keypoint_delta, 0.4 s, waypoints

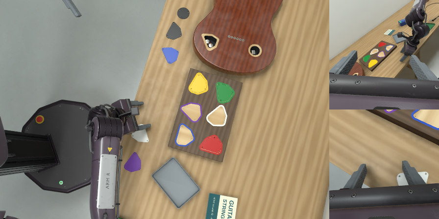R -73 966 129, 56 81 18, 31 0 -95, 74. L -186 665 396, 55 29 -78, -81 39 -43, 110. Camera 993, 0 99 15, 100 0 0

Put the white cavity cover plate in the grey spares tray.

R493483486524499478488500470 L500500500500500500500500500
